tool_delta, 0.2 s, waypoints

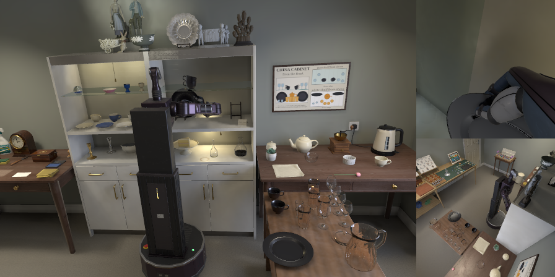R -147 514 2455, -83 -54 14, 30 -22 93, 0, tips 13 33 104, 17 44 106, 3 43 105, -10 44 101, -22 44 91. Base. Camera 1790, -2 35 94, 100 6 0

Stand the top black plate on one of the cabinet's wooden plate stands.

R488495522501501500501t505534480i499480490m500496498r501497499l500500500
